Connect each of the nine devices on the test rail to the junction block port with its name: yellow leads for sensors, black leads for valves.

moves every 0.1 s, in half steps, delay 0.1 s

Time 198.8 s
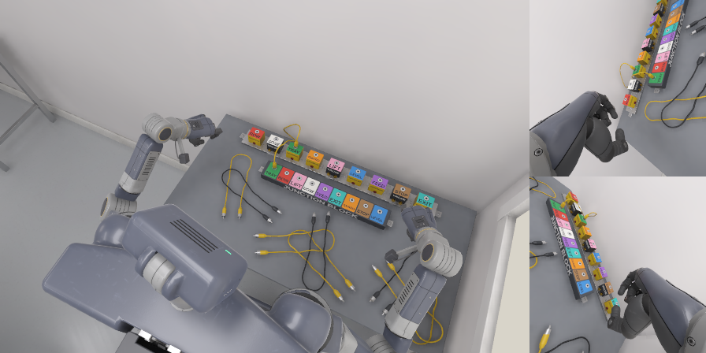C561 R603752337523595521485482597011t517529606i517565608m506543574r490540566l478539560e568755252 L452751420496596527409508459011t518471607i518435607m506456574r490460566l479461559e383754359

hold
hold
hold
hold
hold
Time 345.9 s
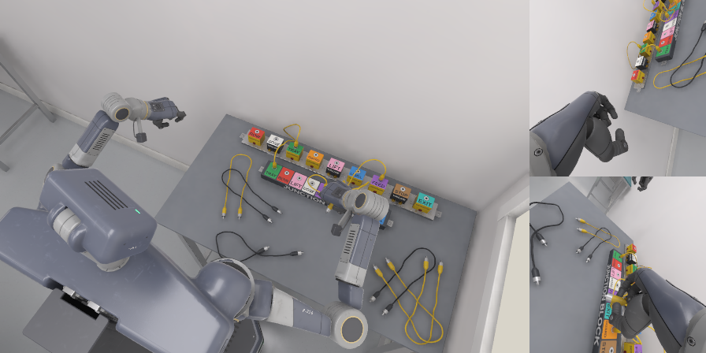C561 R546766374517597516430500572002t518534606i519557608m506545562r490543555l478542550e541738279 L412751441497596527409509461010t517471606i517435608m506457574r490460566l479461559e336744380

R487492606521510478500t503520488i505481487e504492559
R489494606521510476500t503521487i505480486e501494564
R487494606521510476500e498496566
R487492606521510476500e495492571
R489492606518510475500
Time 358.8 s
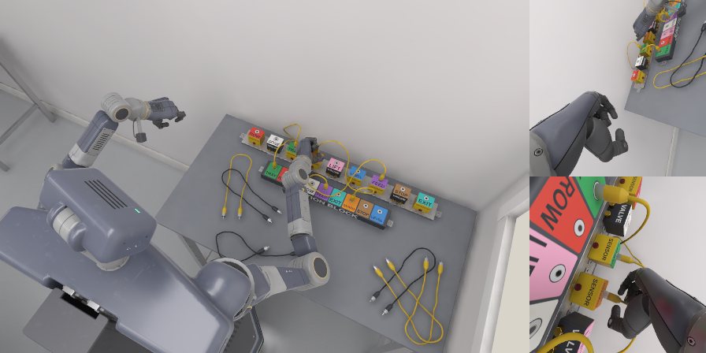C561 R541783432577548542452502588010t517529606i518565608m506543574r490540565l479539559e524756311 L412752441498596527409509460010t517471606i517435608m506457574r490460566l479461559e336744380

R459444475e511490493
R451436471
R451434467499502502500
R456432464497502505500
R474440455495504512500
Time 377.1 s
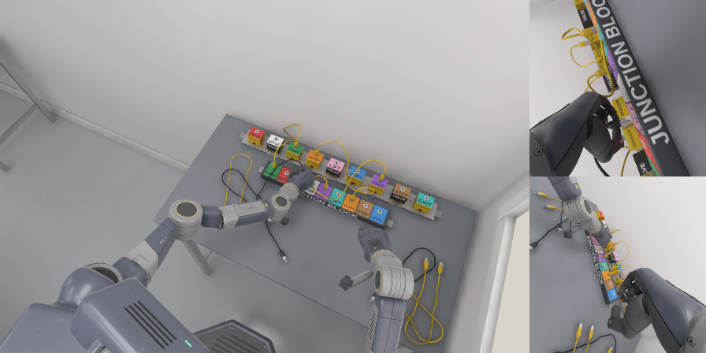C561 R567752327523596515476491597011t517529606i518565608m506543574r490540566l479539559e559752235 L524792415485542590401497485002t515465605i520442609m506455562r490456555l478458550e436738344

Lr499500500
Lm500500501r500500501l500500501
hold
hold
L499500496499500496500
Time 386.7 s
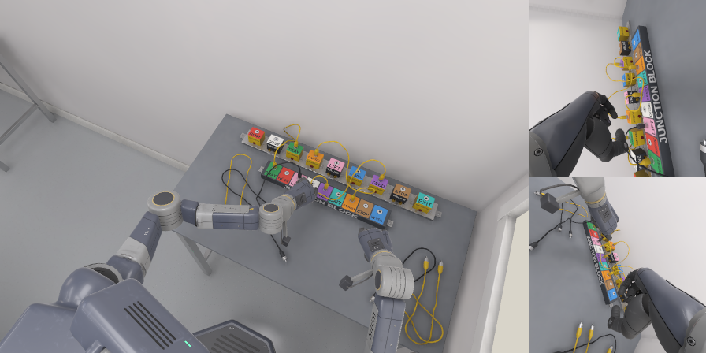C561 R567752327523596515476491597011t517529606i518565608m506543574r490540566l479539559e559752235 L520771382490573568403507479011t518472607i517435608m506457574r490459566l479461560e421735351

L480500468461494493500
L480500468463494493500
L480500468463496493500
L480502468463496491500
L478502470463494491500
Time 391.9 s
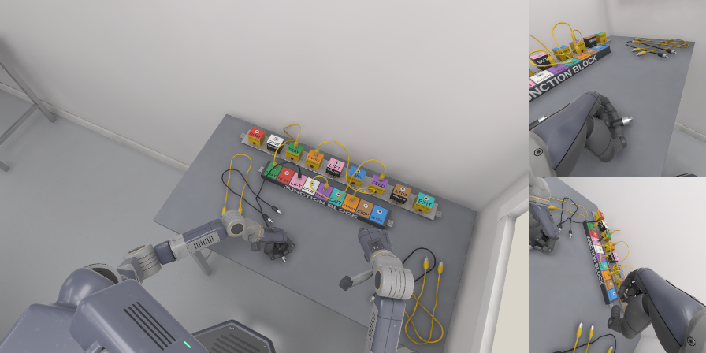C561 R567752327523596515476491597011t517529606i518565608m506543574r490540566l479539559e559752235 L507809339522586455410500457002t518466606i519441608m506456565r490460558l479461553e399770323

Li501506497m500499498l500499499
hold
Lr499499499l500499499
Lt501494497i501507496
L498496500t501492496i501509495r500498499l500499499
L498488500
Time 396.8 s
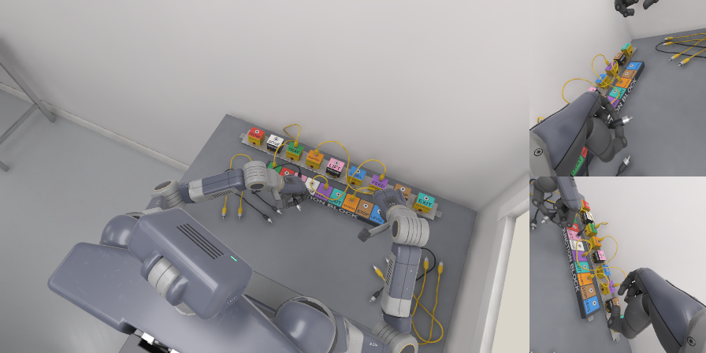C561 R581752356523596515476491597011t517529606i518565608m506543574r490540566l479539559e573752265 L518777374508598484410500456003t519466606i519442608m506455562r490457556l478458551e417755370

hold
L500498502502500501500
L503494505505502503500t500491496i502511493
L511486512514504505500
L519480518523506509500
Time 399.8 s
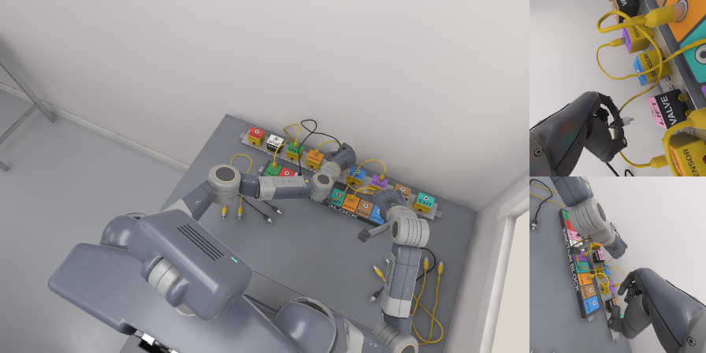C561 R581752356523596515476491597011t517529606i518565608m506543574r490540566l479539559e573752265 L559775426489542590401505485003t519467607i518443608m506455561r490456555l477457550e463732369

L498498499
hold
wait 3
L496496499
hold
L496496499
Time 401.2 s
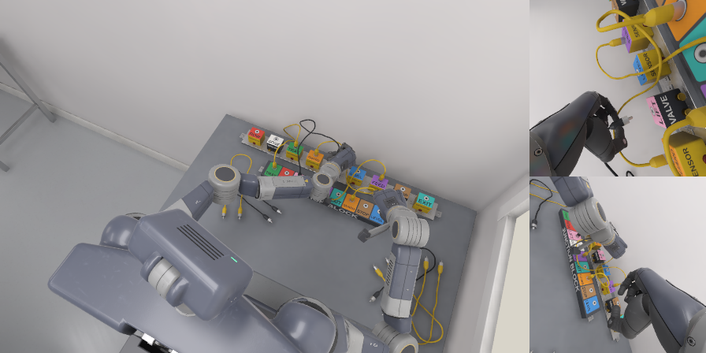C561 R581752356523596515476491597011t517529606i518565608m506543574r490540566l479539559e573752265 L558777427488542590401502485003t519467607i519443608m506454563r490457556l478458551e464732368

L501540504499500513500
L498536500t500489494i502510495
L496526499500500502500
L496516499
L496508499
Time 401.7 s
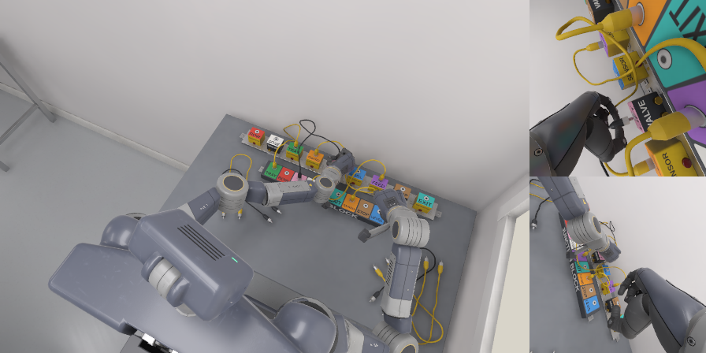C561 R581752356523596515477491597011t517529606i518565608m506543574r490540566l479539559e573752265 L559786427485541590401496485003t518466606i521443608m506454563r490457556l478458551e469735362

L493508498t501487494i500513493
L493508498t502485492i500515491
L494508500t503483491i501517490
Lt503482490i501518488
Lt504480488i503520486
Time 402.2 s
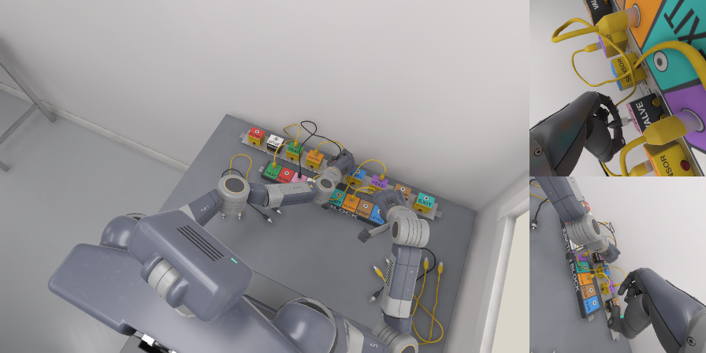C561 R581752356523596515476491597011t517529606i518565608m506543574r490540566l479539559e573752265 L559786427485541590401497485002t516465605i519442608m506454563r490457556l478458551e469735362

Lt505479487i504521485
Lt505477486i505522484
L491506498t505476485i505523483
L489510497
L486514495
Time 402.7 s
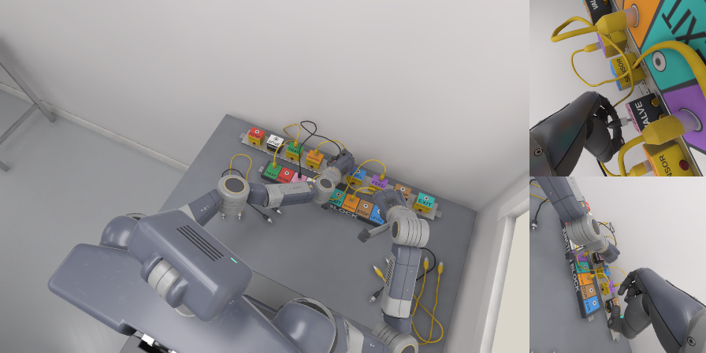C561 R581752356523596515476491597011t517529606i518565608m506543574r490540566l479539559e573752265 L559786427485541590401497485001t515464605i519442608m506454563r490457556l478458551e469735362

L483520496
L481526497
L481532497
L481534497
L481534499
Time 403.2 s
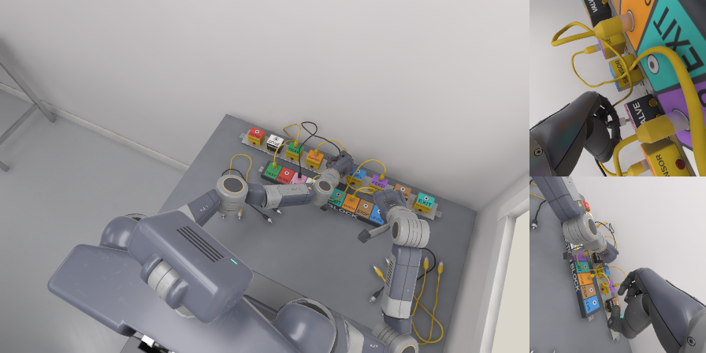C561 R581752356523596515477491597011t517529606i518565608m506543574r490540566l479539559e573752265 L558787426486541590401498486000t512463604i518441608m506454563r490457556l478458551e468736362

hold
hold
L480530503
hold
hold
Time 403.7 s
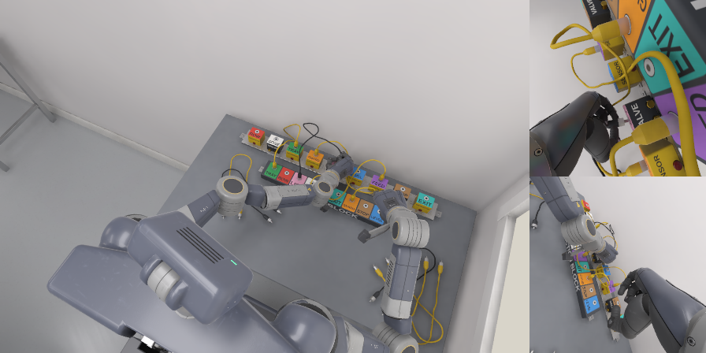C561 R581752356523596515476491597011t517529606i518565608m506543574r490540566l479539559e573752265 L558788426486541590401498486000t511462604i518441608m506454563r490457556l478458551e468736362

L484522502
L490516500
L492508500
L494504500e507492496
L494502500
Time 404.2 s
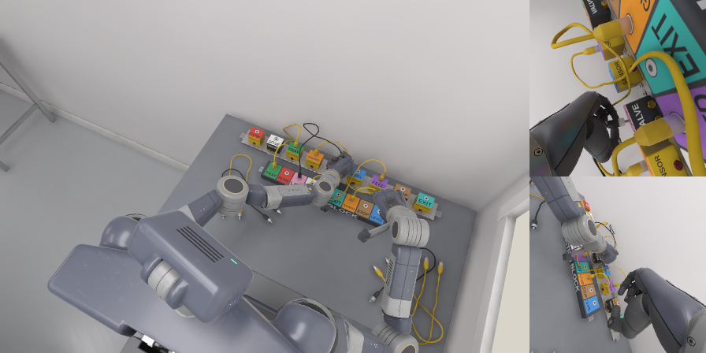C561 R581752356523596515476491597011t517529606i518565608m506543574r490540566l479539559e573752265 L559787426485542590401497485000t512463604i519441608m506454563r490457556l478458551e468735362

hold
hold
hold
L493500498t508480488i505523484
L493492498t508482490i504522486
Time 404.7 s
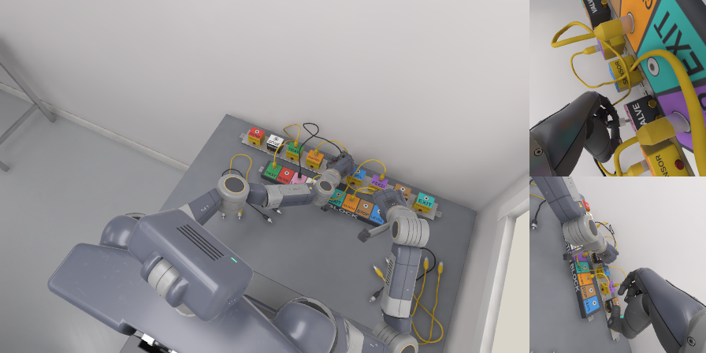C561 R581752356523596515476491597011t517529606i518565608m506543574r490540566l479539559e573752265 L559787426485541590401497485000t512463604i519441608m506454563r490457556l478458551e469735362

L494474500t507483490i504521487
L496454501t507485492i504519489
L498448499t506489495i503515492m500500499r500499499l500500499
L498452499t505493497i502511494
L498466500i502510494
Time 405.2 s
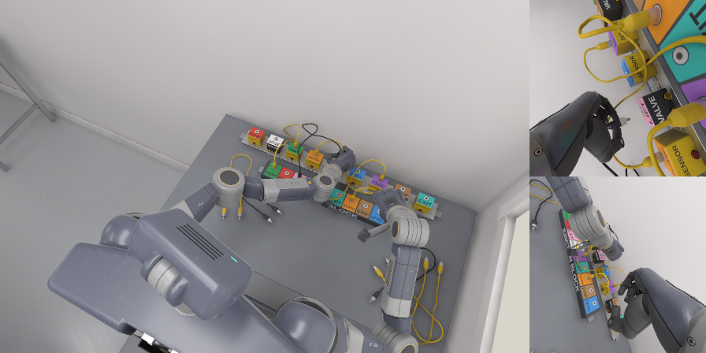C561 R581752356523596515476491597011t517529606i518565608m506543574r490540566l479539559e573752265 L559777426485542590401497485002t516465605i518441609m506454562r490456555l478458550e465731367

L498482500t503493497
L498492499m500500501r500500501l501500501
hold
hold
hold
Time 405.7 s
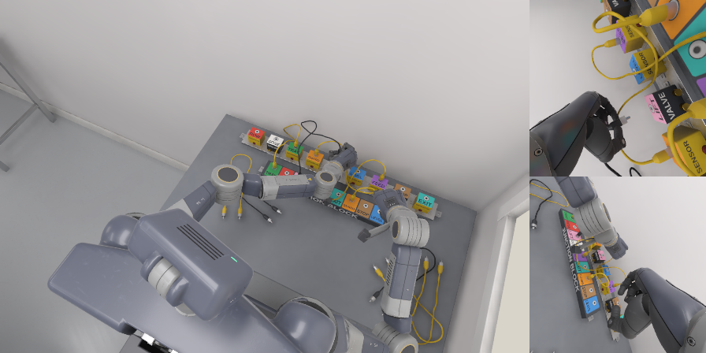C561 R581752356523596515476491597011t517529606i518565608m506543574r490540566l479539559e573752264 L559775426485542590401496485003t517466605i518441609m506454563r490456556l478458551e465730367

L496510499500500502500
L496524499499500504500
L498540499498500507500
L498546499498500509500
L495540497
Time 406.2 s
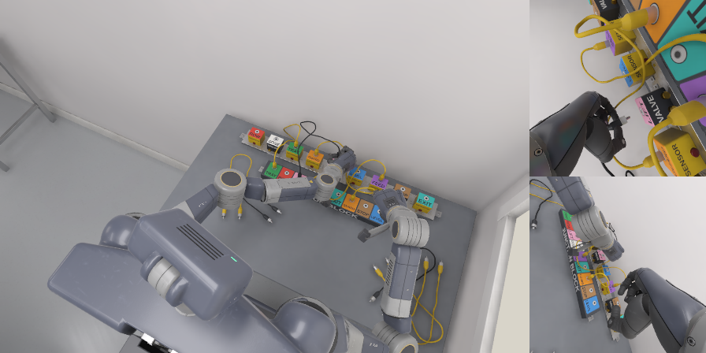C561 R581752356523596515476491597011t517529606i518565608m506543574r490540566l479539559e573752265 L559783426483542589402491485003t517466605i518441609m506454563r490456556l478458551e469733363

L495528497
L494518500
L496510499
Lt502491497i502511494
L496504499t502490496i502512493
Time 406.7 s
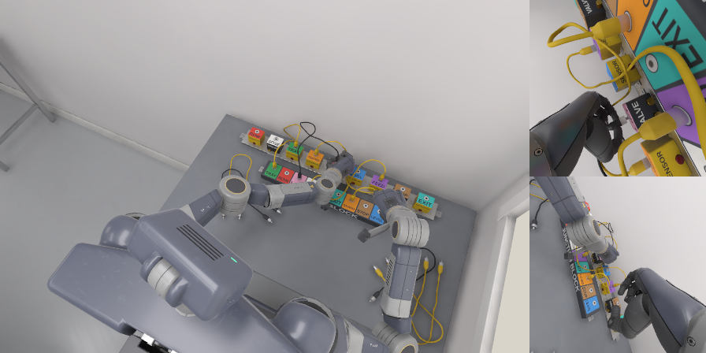C561 R581752356523596515476491597011t517529606i518565608m506543574r490540566l479539559e573752265 L559787426483541589402491485003t516466605i518441609m506454563r490456556l478458551e470734361

L496504499t502488495i503514492
Lt503487494i503515491
Lt504485493i504517490
Lt504484492i504518488
hold
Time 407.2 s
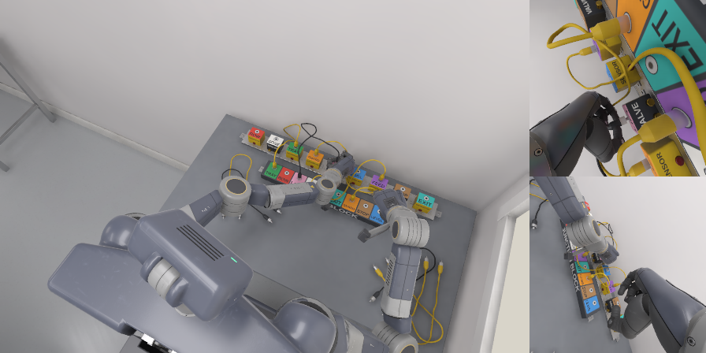C561 R581752356523596515476491597011t517529606i518565608m506543574r490540566l479539559e573752265 L559788426483542589402491485002t516465605i518442609m506454563r490456556l478458551e470735361

hold
L493506498t504481490i505520486r500501500l500501500
L491512498t505477486i506524481
L489518499t505476486i506525481
L489524499
L489526497
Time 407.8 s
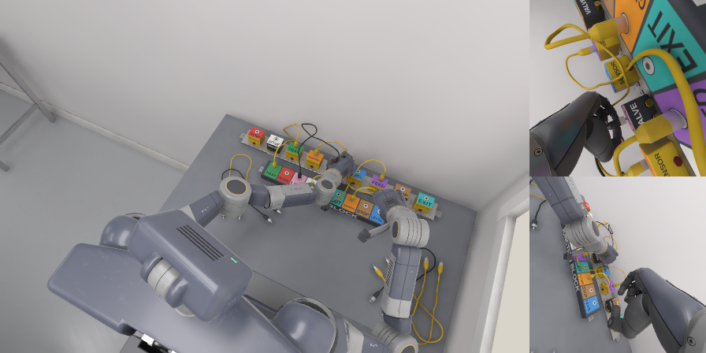C561 R581752356523596515476491597011t517529606i518565608m506543574r490540566l479539559e573752265 L559789426483541589401491485001t516464604i518441609m506454563r490457556l478459551e471735360

L489524497
Lt506477486
L489524497
hold
hold
L489516499
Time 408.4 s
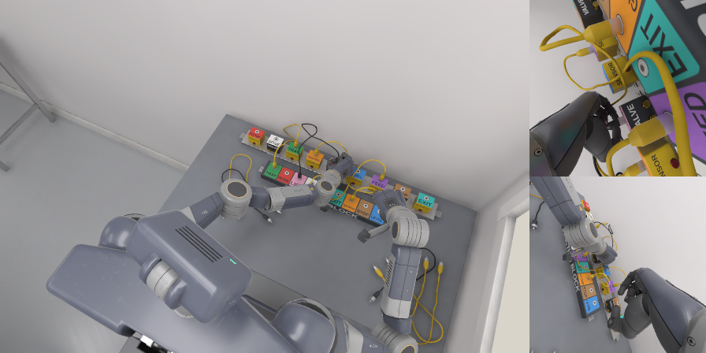C561 R581752356523596515476491597011t517529606i518565608m506543574r490540566l479539559e573752265 L558789426483541590401492485001t514464604i518441609m506454563r490457556l478459551e471736359

L491506498
L492500500
L492494500
L492494500
L494494500
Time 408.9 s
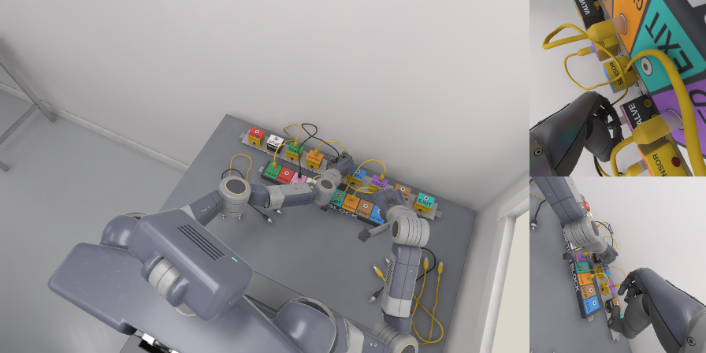C561 R582752356523596514476491597011t517529606i518565608m506543574r490540566l479539559e573752265 L558789426483542589401491485001t516464605i518441609m506454563r490457556l478459551e470735361

hold
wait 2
Lt504479488i505523483m500501501l500500501
Lt503490495i503513491m500501505r500502503l501501503
Lt501502501i500499497m500502508r500502507l501502507
Lt500507503i499494498m500500506r500501505l501501505
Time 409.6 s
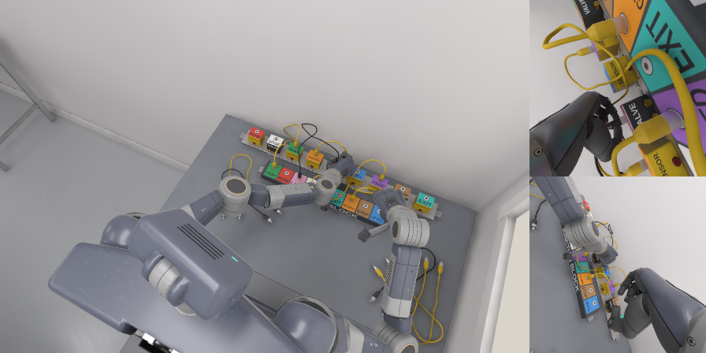C561 R581752356523596515476491597011t517529606i518565608m506543574r490540566l479539559e573752264 L558789426483542589402491485002t518465605i520440609m506456568r490459559l478460554e470735361

Lt500508503i498494498m500500506r500500503
Lt500507501i498495499m500500504r500500502l500500502
Lt500502499i499499500
Lt500499499m500500502r500500502
L496496499m500500502r500500502l500500501
L495494497
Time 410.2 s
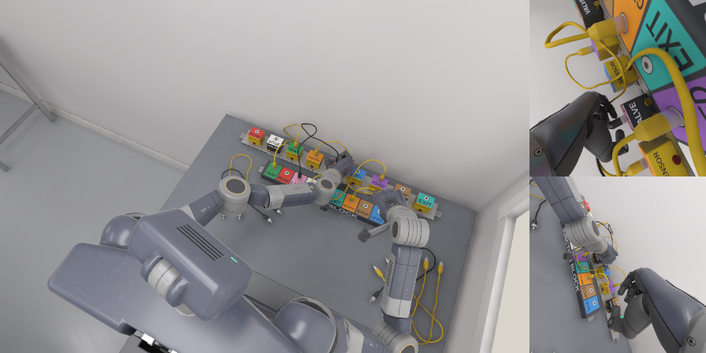C561 R581752356523596515476491597011t517529606i518565608m506543574r490540566l479539559e573752265 L558788426483542589402491485012t517472607i517434607m506457574r490459564l478460559e470735361

L496484491
L500470482r500501501
L503458470e496480516
L506448457
L507440447
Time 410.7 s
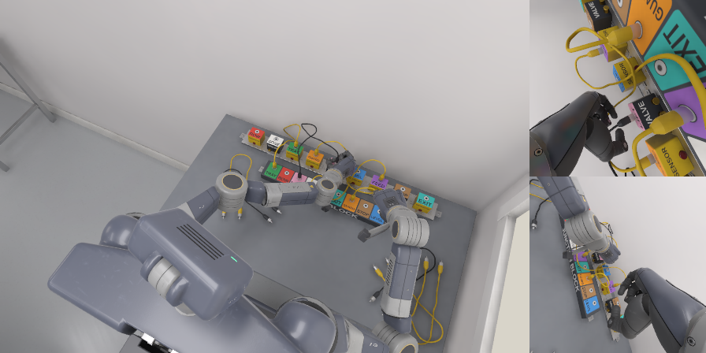C561 R581752356523596515476491597011t517529606i518565608m506543574r490540566l479539559e573752265 L559780420483542589402491485011t517471606i517434607m506457575r490460566l478460559e467732365

L508430440
L500430444498500500500
L484438459494498500500
R492498502 L455458484484496496500
R486500503 L423482515476496494500e426496551
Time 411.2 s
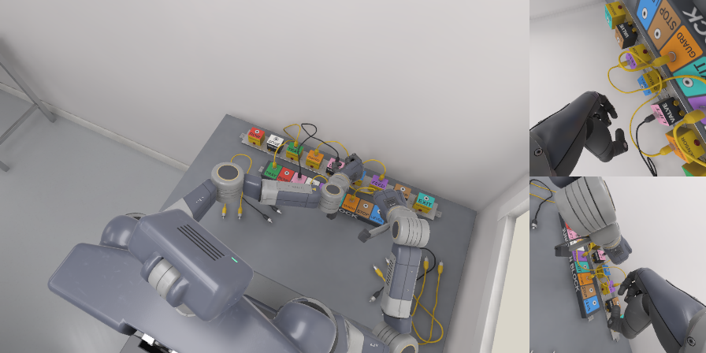C561 R581752356523596515477491597011t517529606i518565608m506543574r490540566l479539559e573752265 L556763408483547587401491485011t517471606i517434607m506457575r490460566l478460559e462727371

R468504510499504502500 L400500535471496493500e403504555
R439512521497508505500 L393508543469498493500
R417516529498510507500 L393510543467498492500
R407518533498512507500 L393508541467496492500
R403518534496512507500 L393508541467496494500e396512514
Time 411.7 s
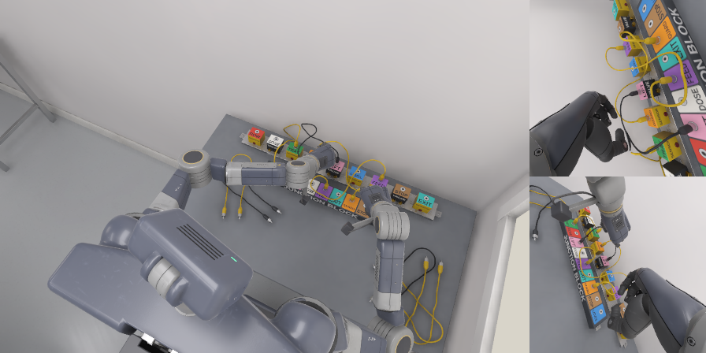C561 R567755362520597512483492598011t517529606i518565608m506543574r490540566l479539559e571755272 L531765417485569571401494485011t517471606i517434607m506457575r490460566l478460559e433731382

R402518535496512509500 L393508543467496494500e401506506
R400520535498512509500 L393508543467496492500e404508497
R400520535498512509500 L393510543467498492500e411510489
R402520535498514509500 L393510543467498494500e422510484
R403520534498514509500 L395510543469498493500e434508484
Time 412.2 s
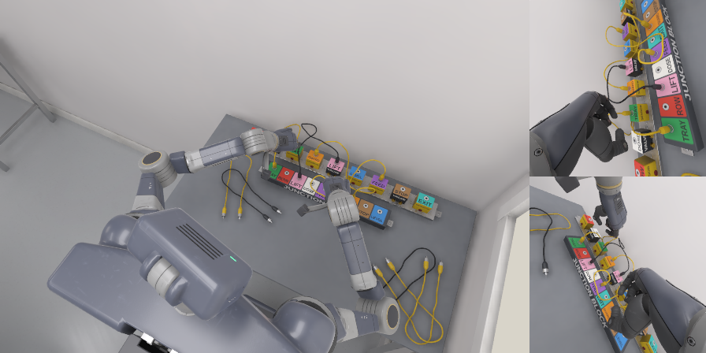C561 R537761373512599506497494600011t517529606i518565608m506543574r490540566l479539559e565756289 L499769430489589543401496484011t517471606i517434607m506457575r490460566l478460559e406734381

R403520534499512511500 L397510540469498491500e444506483
R403520534499512511500 L395508541467498492500
R403520534500512508500e460494564 L399514540467498494500
R403520534500512508500e456492563 L406526538469500493500
R405520534500514510500e449492558 L418544533469500493500
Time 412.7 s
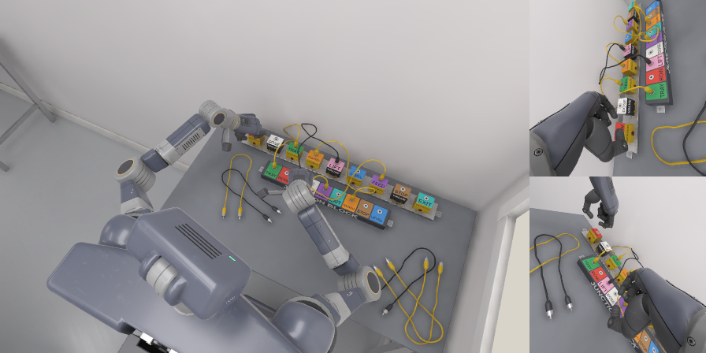C561 R512767382505600504508496600011t517529606i518565608m506543574r490540566l479539559e554755307 L474773440495598517401498484011t517471606i517434607m506457575r490460566l478460559e395735377

R405520534500514510500 L433568527469498493500
R407520532500512510500 L446582522472498495500
R411522531500512510500 L453582520476500494500
R422530528500512508500 L465564515483500496500
R437546522502512508500e457502519 L479538505489500499500
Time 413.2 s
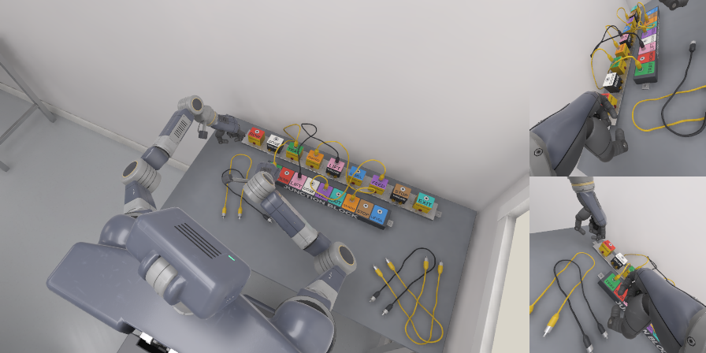C561 R486773393496600503521498598011t517529606i518565608m506543574r490540566l479539559e538753320 L457793446502599490401500483011t517471606i517434607m506457575r490460566l478460559e404737379

R448558515502510510500e467508506 L490516500
R455568511502510508500 L498502499498500500500
R462570512502510508500
R468566510502510508500 L499498496
R475552506501508506500
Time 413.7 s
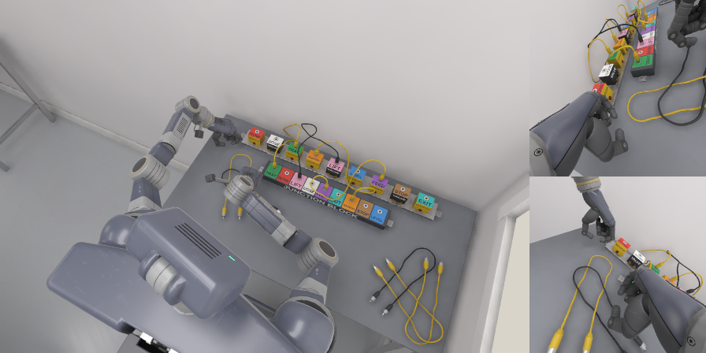C561 R472791398489599504531499595011t517529606i518565608m506543574r490540566l479539559e528757320 L456797447503599486401500484011t517471606i517434607m506457575r490460566l478460559e407736380

R484530504
R496510501 L501498496
R500502498
hold
hold
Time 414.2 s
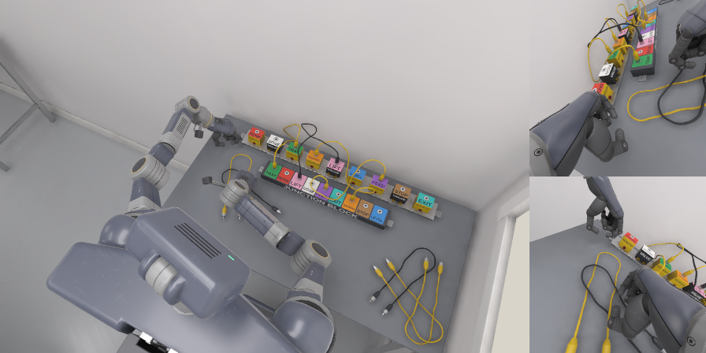C561 R469797399488599505533500594011t517529606i518565608m506543574r490540566l479539559e526757319 L455797447502599486401500484011t517471606i517434607m506457575r490460566l478460559e407736380

hold
hold
hold
L504498493
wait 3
R492506500 L503504487
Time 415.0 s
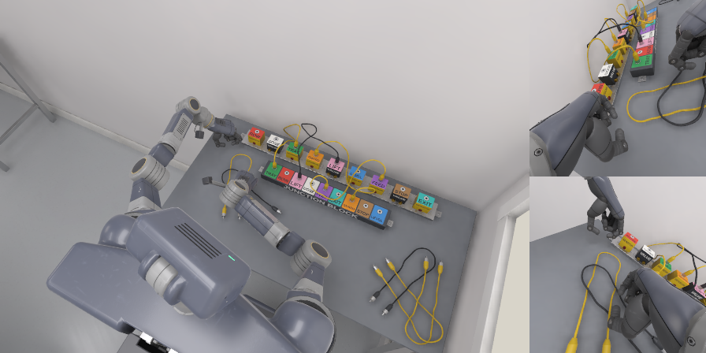C561 R469797399488599505533500594011t517529606i518565608m506543574r490540566l479539559e526757319 L456797447502599486401500484011t517471606i517434607m506457575r490460566l478460559e406736380

R483514504500502502500 L506514476
R468526510 L511526462
R458536513 L513536451500498500500e472536472
R468538510 L511540462e484528479
R484534504 L507536478
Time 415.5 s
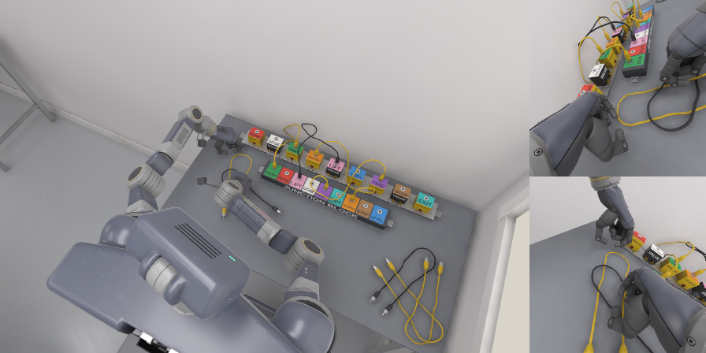C561 R461804402487599505534500594011t517529606i518565608m506543574r490540566l479539559e518756322 L458804439502599486401500483011t517471606i517434607m506457575r490460566l478460559e400744374

R498526499500500502500 L503526489
R501516498 L503516495
R501506498 L501506498
hold
hold
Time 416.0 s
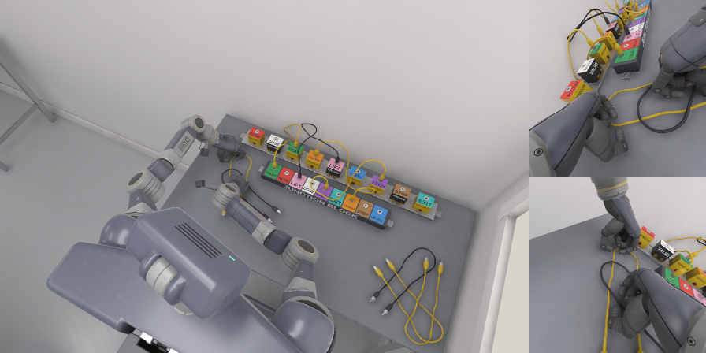C561 R460810402486599505534500594011t517529606i518565608m506543574r490540566l479539559e517757321 L458810437502599486402500483011t517471606i517434607m506457575r490460566l478460559e401746373

hold
Rt500504500i500496500 Lt500496500i500504500
Rt500505500i500495500
Ri500495500 Lt500496500i501505500
Ri500495500 Li501505500
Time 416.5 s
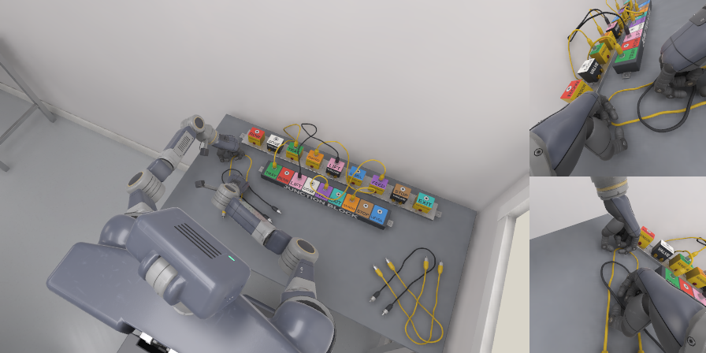C561 R460810402486599505534500594004t517533606i518561608m506543574r490540566l479539559e517757321 L458810437502599486402500483005t518467607i518438608m506457575r490460566l478460559e401746373

Rt500501500i500495500 Li501505500
Rt500502500i500495500 Lt500498500i500505500
Rt500503500i500495500 Lt500498500i500505500
Ri501495500 Lt500497500i500505500m500500499
Rt501503500i501495499 Lt500497500i501505500
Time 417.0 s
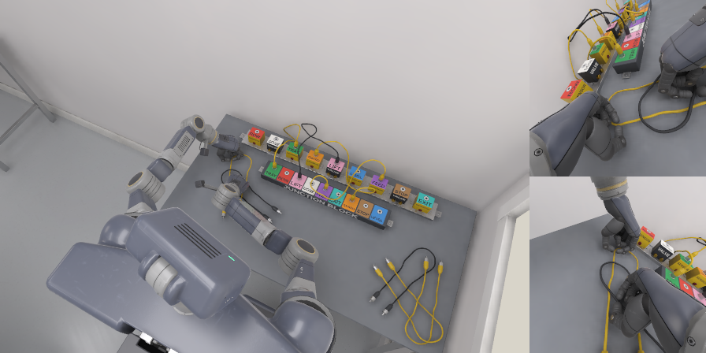C561 R460810402486599505534500594000t517536606i519554608m506543574r490540566l479539559e517757321 L458810437503599486402500483000t517464607i519446608m506457575r490460566l478460559e401746373

R501500498t501504500i501495499 Lt500497500
Ri500495499 Lt500497500i501505499
Rt500505499i500495498 Lt500496499i500505498
Rt501504497i501495497r500500499 Lt500495499
Rt502513492i503488491m500500497r500500497l500501498 L501500498t500495497i501504497
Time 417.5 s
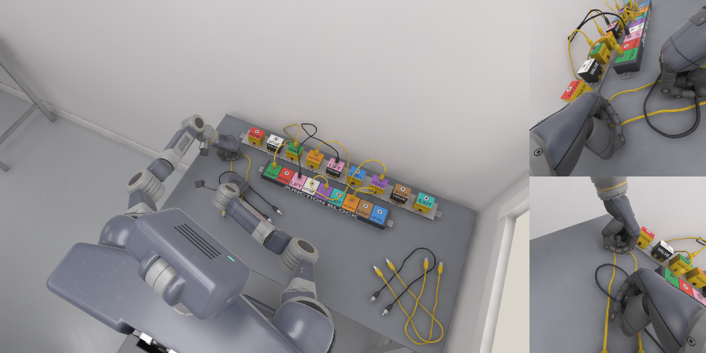C561 R460809402486599505534500594000t517537607i519552609m506543574r490540566l479539559e517757321 L458809437503599486401500483000t518462607i519449609m506457574r490460566l478460559e401746373

Rt503521486i504481485l501500497 Lt501488493i502511492m500500497r500500498l501500498
Rt504522485i505480484m500500497r500500497l501500497 Lt503483488i504516487r500500497
Rm500500497r500500497l501500498 Lt503479486i504519485m500500497r500500497l501499497
R501498498t504522485m500500497r500500497l500500498 Lt503478485i504520484m500500497r500500497
Rm500500497r500500497l500500498 Lt503478484i505520483m500500497r500500497l500500498
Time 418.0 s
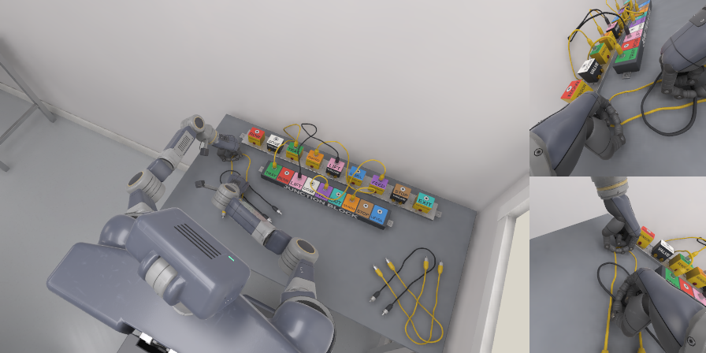C561 R460810402486599505534500594000t517538606i519550607m507543569r490540561l479539555e517757321 L458809437503599486401500483000t518462607i519449608m506457570r490460563l479460556e401746373

Rm500500497r500500497l500500498 Lm500500497r500500497l500500498
Rt503518489i504484488m500500497l500501498 Lt503477484m500500497r500500497l500500498
Rt502514492i503487491m500500497r500501497l500501498 Lm500500497r500499497l500499498
Rt502511494i502490493m500500497l500501498 Lm500500497l500499498
Lr500499498l500499498
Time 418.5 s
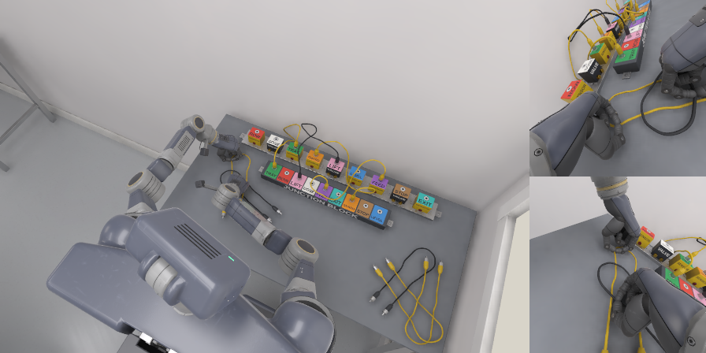C561 R460810402486599505534500594000t517538606i519550608m507544564r490541557l479540552e517757321 L458809437503599486402500483000t518462607i519449608m506456565r490459558l478459553e401746373

Ri502490493m500501498r499501499l500501499 Lm500499498l500499498
Lr499499499
Rr500502499 Lm500499499
R501498498m500501500l500501500 Lr500499499
R500494498 Lr500498499
R500486498502500500500
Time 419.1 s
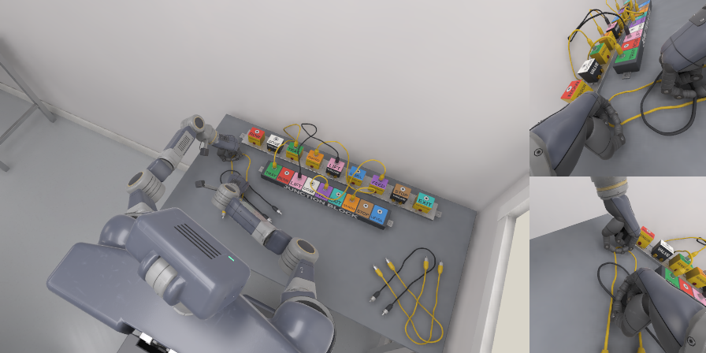C561 R460809402486599505534500594000t517538606i520550608m507545562r490543556l478542551e517757321 L458809437503599486402500483000t518461607i519449608m506455563r490458556l478458551e401746374

R499468496504498499500e508490508
R499450494504496499500
R496438493506494499500
R494436493506494499500
R494434493505494497500
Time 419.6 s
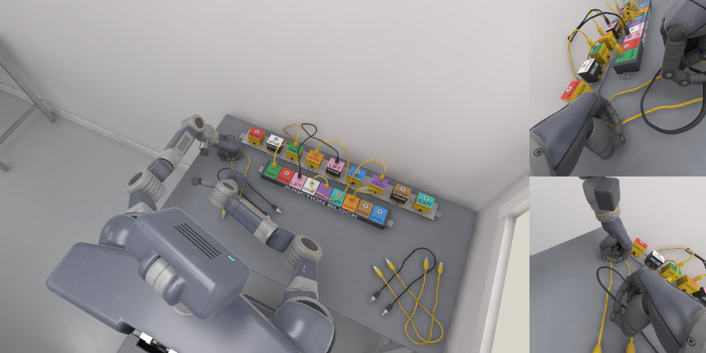C561 R459796401487599509530495595000t517538606i520550608m507545562r490543556l478542551e520755323 L458809437503599486401500483000t518461607i519449608m506455563r490457556l478458551e401746373

R494432493505496497500
R496432493506496499500
R496434493506494499500e508480515
R496434493508494498500e506476517
R494434493508494498500e504478516
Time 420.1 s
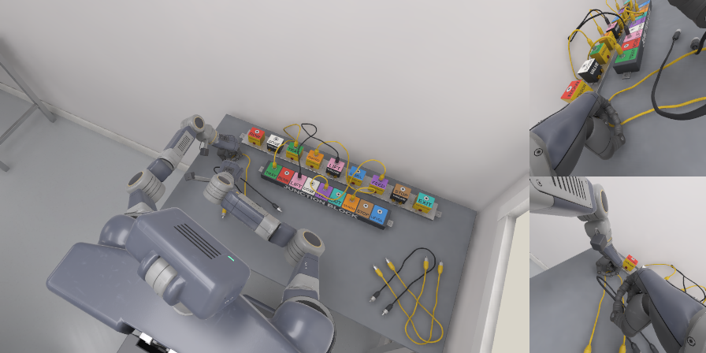C561 R457776400489598515525488596000t517538606i520550608m507545562r490543556l478542551e522750326 L458809437502599486401500483000t518461607i519449608m506455563r490457556l478458551e401746373

R494430491506494499500
R494426491508494498500
R491422490510494498500
R489418488512494497500
R488414486514494499500e497466519
